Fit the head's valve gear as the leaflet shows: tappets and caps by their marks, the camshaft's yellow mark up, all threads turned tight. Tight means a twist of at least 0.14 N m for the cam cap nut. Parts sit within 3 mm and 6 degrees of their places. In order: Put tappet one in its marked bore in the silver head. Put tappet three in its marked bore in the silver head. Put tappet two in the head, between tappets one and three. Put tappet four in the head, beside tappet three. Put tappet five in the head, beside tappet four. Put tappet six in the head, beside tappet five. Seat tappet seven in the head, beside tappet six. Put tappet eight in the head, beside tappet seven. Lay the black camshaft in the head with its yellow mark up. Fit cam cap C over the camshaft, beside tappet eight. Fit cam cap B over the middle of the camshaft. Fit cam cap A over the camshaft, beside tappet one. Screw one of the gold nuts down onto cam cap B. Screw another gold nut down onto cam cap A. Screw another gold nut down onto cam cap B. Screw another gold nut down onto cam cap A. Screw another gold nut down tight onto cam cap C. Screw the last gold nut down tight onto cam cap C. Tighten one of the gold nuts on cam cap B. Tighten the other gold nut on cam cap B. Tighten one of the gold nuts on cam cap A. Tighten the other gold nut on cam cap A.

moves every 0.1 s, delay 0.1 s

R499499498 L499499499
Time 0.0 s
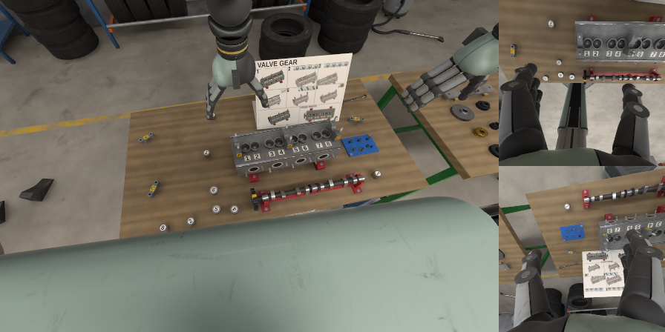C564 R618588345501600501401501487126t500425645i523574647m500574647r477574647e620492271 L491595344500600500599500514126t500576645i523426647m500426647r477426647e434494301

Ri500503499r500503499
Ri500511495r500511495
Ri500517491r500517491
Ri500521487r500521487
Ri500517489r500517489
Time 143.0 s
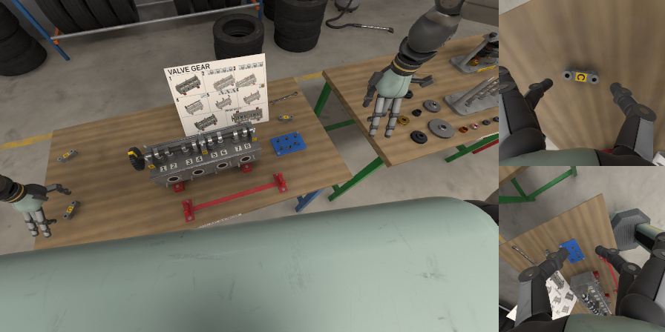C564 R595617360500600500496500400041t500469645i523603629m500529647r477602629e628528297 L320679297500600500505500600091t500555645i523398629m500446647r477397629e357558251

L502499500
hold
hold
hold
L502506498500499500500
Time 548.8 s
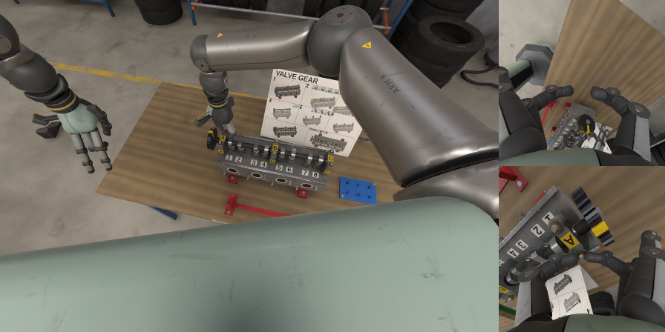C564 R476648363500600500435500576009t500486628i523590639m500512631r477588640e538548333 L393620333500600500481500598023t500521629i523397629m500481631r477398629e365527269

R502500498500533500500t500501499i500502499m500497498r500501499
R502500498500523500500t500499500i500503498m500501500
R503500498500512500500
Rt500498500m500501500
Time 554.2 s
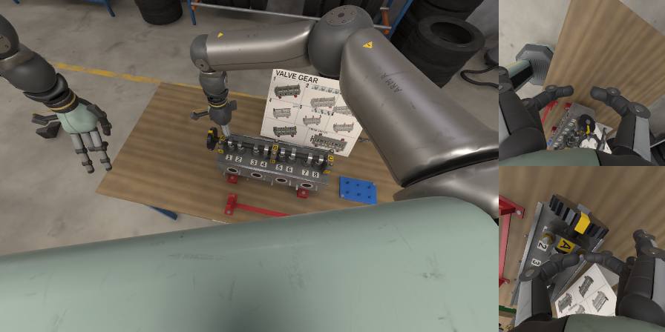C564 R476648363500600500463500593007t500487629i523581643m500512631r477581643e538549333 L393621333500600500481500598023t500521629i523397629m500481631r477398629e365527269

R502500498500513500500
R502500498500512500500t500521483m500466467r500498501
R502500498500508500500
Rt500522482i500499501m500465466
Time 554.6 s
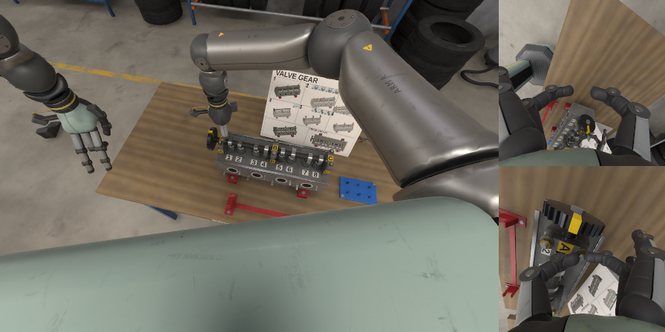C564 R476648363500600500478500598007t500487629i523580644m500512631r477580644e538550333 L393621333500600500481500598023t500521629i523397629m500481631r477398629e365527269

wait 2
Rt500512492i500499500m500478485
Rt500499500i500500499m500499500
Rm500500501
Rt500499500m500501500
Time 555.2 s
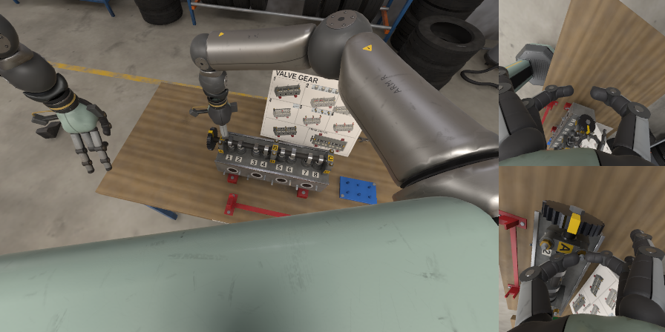C564 R476648363500600500479500598007t500487629i523578645m500512631r477579645e538551333 L393621333500600500481500598023t500521629i523397629m500481631r477398629e365527269

Rt500498500i500501500m500501500
Rm500501500
Rt500494500i500502500m500505500r500502499
Rt500493500i500511494m500508499r500512494
R501499499i500515491m500508499r500516490
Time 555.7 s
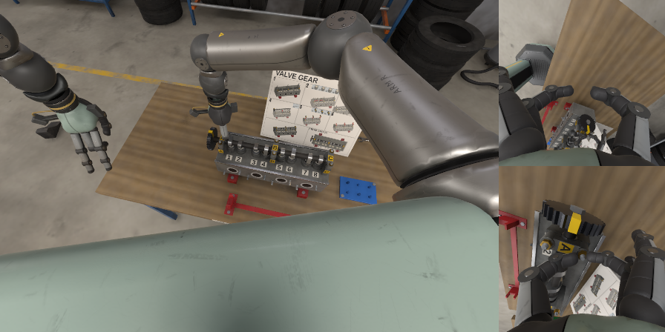C564 R476649362500600500480500598014t500484628i523581644m500516631r477580644e538551333 L393621333500600500481500598023t500521629i523397629m500481631r477398629e365527269

Ri500513491m500504500r500516490
Ri500513491m500500501r500512491
Ri500509493m500499500r500509493
R502493499i500507495
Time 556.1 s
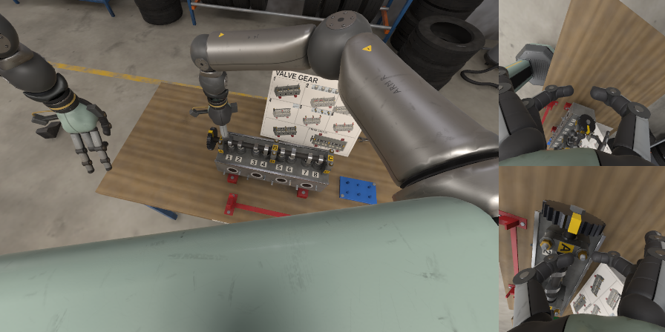C564 R476649363500600500480500598023t500479628i523598633m500521631r477598633e538551333 L393621333500600500481500598023t500521629i523397629m500481631r477398629e365527269

R503483499m500499500e501488500
R508473499t500500501i500503497r500502498e508476503
R517465497i500501499e518473503
R528463497t500496501i500501499m500504500e526467502
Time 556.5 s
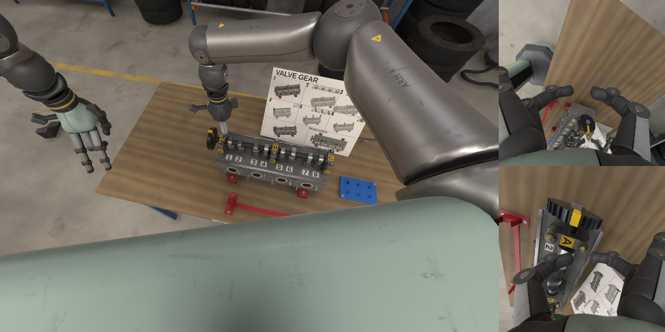C564 R477642362500600501480499598023t500479628i523602630m500520631r477602630e541545333 L393620333500600500481500598023t500521629i523397629m500481631r477398629e365527269

R538467496t500493500m500507500e535469501
R545472496t500489500m500510500e541475499
R547474496m500508500e541475496
R545476496499500500500e538474493
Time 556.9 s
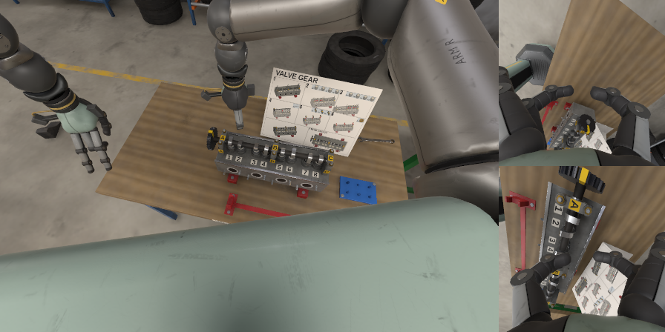C564 R492628362500600501480499598034t500473629i523603629m500525631r477602629e557532334 L393620333500600500481500598023t500521629i523397629m500481631r477398629e365527269

R542478496e535479492
R536482496t500499500
R527486497
R516491498
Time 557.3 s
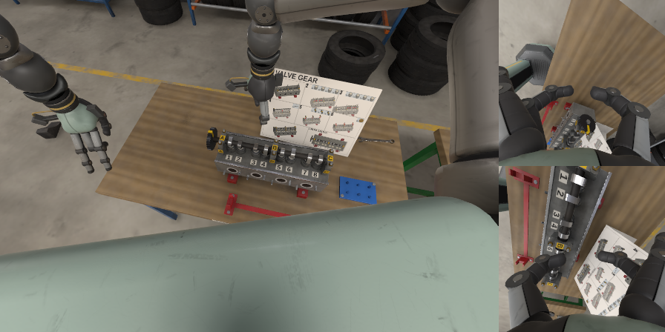C564 R509619360499600500480499598044t500468629i523603629m500530631r477602629e573523331 L393621333500600500481500598023t500521629i523397629m500481631r477398629e365527269

R507496499
hold
hold
hold
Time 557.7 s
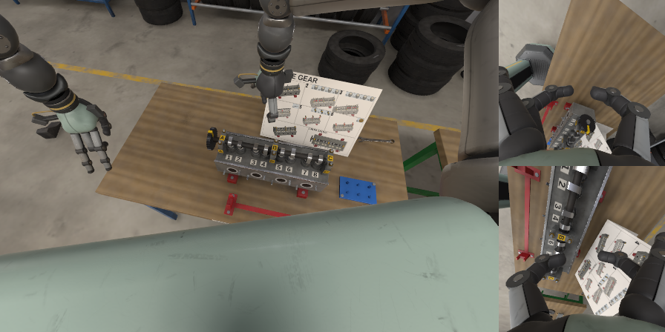C564 R513616360500600500480500598045t500468629i523603629m500530631r477602629e577522329 L393621333500600500481500598023t500521629i523397629m500481631r477398629e365527269

hold
hold
hold
hold
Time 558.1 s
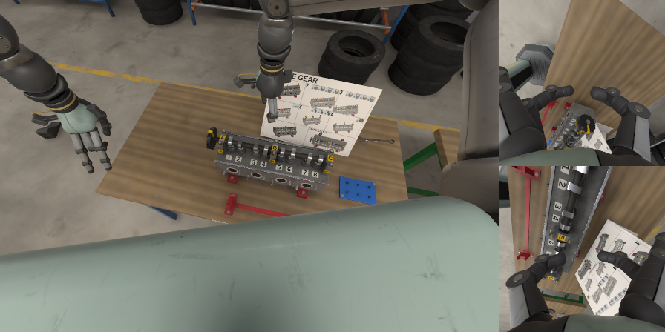C564 R513617360500600500480500598045t500468629i523603629m500530631r477602629e577522329 L393621333500600500481500598023t500521629i523397629m500481631r477398629e365527269

hold
hold
hold
hold
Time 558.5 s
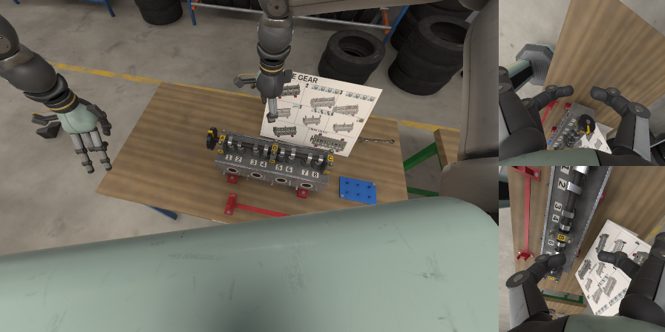C564 R513617360500600500480500598045t500468629i523603629m500530631r477602629e577522329 L393621333500600500481500598023t500521629i523397629m500481631r477398629e365527269

done
